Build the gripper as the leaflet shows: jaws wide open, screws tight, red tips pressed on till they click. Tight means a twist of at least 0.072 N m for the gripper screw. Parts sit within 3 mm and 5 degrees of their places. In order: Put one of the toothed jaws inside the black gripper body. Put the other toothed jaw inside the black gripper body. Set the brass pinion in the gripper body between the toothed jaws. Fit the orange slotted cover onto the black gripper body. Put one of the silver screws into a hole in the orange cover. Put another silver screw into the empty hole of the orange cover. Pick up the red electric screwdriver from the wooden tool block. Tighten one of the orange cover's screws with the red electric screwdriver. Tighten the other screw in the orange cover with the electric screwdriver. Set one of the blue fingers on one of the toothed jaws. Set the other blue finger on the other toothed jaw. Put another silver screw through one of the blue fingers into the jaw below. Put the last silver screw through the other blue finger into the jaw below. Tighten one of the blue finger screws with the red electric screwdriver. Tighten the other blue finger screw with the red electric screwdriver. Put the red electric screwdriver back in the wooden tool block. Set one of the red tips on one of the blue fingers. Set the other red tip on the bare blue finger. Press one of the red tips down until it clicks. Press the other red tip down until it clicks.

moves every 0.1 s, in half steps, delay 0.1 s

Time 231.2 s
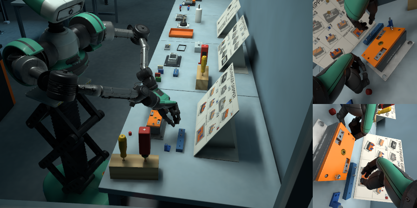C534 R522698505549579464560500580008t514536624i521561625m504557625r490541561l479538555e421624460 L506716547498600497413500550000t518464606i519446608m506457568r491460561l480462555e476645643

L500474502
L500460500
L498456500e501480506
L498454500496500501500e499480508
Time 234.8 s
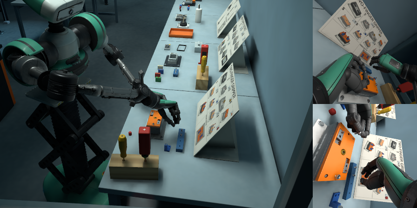C534 R522698505549579464560500580008t514536624i521561625m504557625r490541561l479538555e421624460 L503697534504509400400493495000t518464606i519445608m506457568r491460561l480462555e436683653

hold
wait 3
L500504500
L498508500
L496510499e481514491
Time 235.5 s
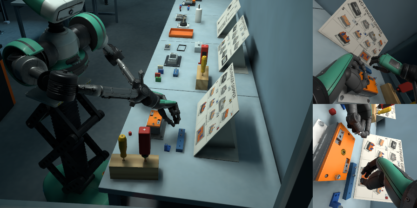C534 R522698505549579464560500580008t514536624i521561625m504557625r490541561l479538555e421624460 L503697534504509400400493495000t518464606i519445608m506457568r491460561l480462555e436683653

L498512500e479516489
L498512500e479514489
L500510500e485510492
L500506500e487508492
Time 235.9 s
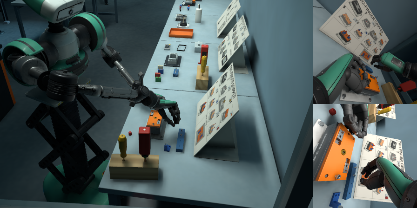C534 R521698505549579464560500580008t514536624i521561625m504557625r490541561l479538555e421624460 L502699534504509400400493495000t518464606i519445608m506457568r491460561l480462555e432686651

L500506500e491508495
hold
hold
hold
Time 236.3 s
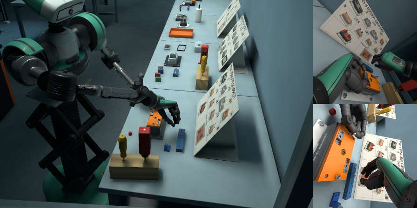C534 R521698505549579464560500580008t514536624i521561625m504557625r490541561l479538555e421624460 L502700533504509400400493495000t518464606i519445608m506457568r491460561l480462555e430687650

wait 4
L498500502
hold
L498502502
L498504502e487508494
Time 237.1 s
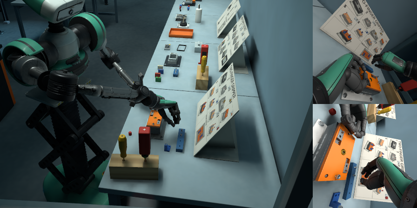C534 R522698505549579464560500580008t514536624i521561625m504557625r490541561l479538555e421624460 L502700534504509400400493495000t518464606i519445608m506457568r491460561l480462555e430687650

L500506502e485510492
L500506500e487508492
L500504500
L498504500
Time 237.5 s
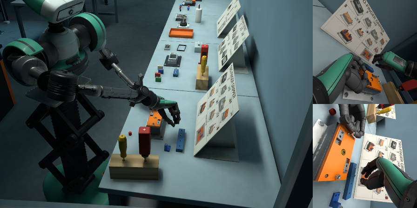C534 R522698505549579464560500580008t514536624i521561625m504557625r490541561l479538555e421624460 L502701534504509400400493495000t518464606i519445608m506457568r491460561l480462555e427689649

hold
L500502500
hold
hold
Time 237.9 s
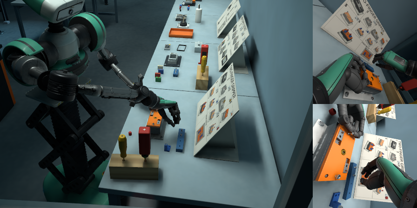C534 R522698505549579464560500580008t514536624i521561625m504557625r490541561l479538555e421624460 L502702534504509400400493495000t518464606i519445608m506457568r491460561l480462555e427689648

hold
hold
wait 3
Lt500499499i500501499
Lt499500500i500501500
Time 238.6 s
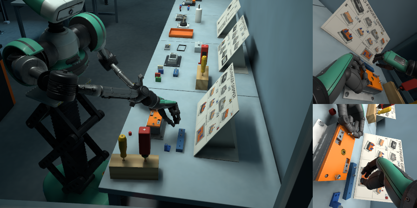C534 R522698505549579464560500580008t514536624i521561625m504557625r490541561l479538555e421624460 L502702534504509400400493495000t518464606i519445608m506457568r491460561l480462555e427689648

Lt500501500i500499500
Lt500502500i500498500
Lt501503500i500497500
Li500497500
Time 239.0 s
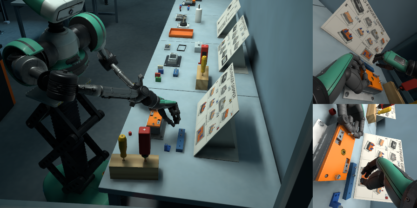C534 R522698505549579464560500580008t514536624i521561625m504557625r490541561l479538555e421624460 L502702534504509400400493495001t517466606i519444608m506457568r491460561l480462555e427689648

Lt500505501i499493500m500500503r500500502l500500501
Lt500503500m500500504l500500503
Li499495500m500500505
Lm500500504r500500502l500500503
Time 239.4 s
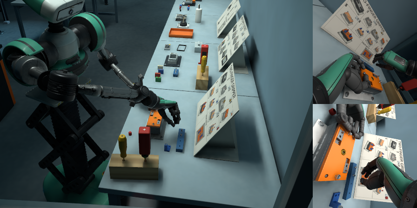C534 R522698505549579464560500580008t514536624i521561625m504557625r490541561l479538555e421624460 L502702534504509400400493495009t518471606i518437608m506457571r491460562l479462556e427689648

Lr500500502l500499502
hold
Lr499500502
Ll500500501
hold
Lr500500501
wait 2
Rt500495501i500504501m500504501
Rt500478503i501520503m501519504r500500502l501500501
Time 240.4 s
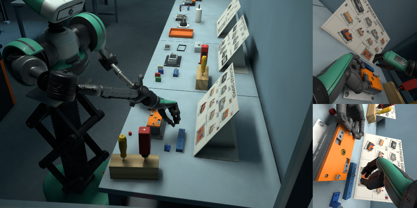C534 R522698505549579464560500580008t514536624i521561625m504557625r490541561l479538555e421624460 L502702534504509400400493495009t518470606i518436608m506457574r490460566l479461560e427689648

Rt501462501i502538501m502541502r500499505l501500502
Rt501459498m503543499l500501504
Ri501522497
Rt501485497i501512497m501514497
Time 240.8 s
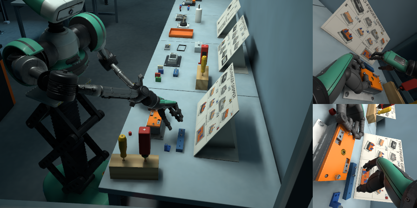C534 R522698505549579464560500580076t515503626i523594628m505593628r491540565l479538557e421624460 L502702534504509400400493495009t518470606i518436608m506457574r490460566l479461560e427689648

hold
hold
Rt500499500
R497486495502504502500t499506501i500495500m500494500 L500490500e500500502
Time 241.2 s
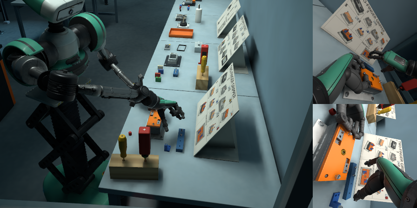C534 R522698505549579464560500580096t516488623i524604625m506606625r491540565l478539559e421624460 L502702534504509400400493495009t518470606i518436608m506457574r490460566l479461560e427689648

R492460487504512503500t499512501i500489500m500489500e493466495 L500474500e507494507
R487430476505522505500t500513501i500490500m500488500 L502462498506500499500
R485408467507530507500t500511501i500494499m500488500 L509460495516502498500
R481396465509532509500m500495500 L515468492527506498500
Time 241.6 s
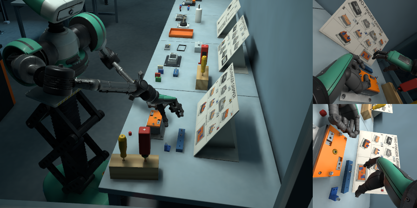C534 R520688502543581461568499573079t515500626i523592626m506595625r491540566l478539559e419618459 L502697534504511401400494495009t518470606i518436608m506457574r490460566l479461560e429687650

R481392463509534509500t500503498i500496500m500495500 L523476493535506497500
R481392463509534507500t500499500 L525482494539506496500
R481392461509534507500t500509500i500491500m500492499r499501498l500501499 L525482494541506496500
R476402456509534507500t500501500i500501500m500499500r500500501l500500501 L525482494541506496500
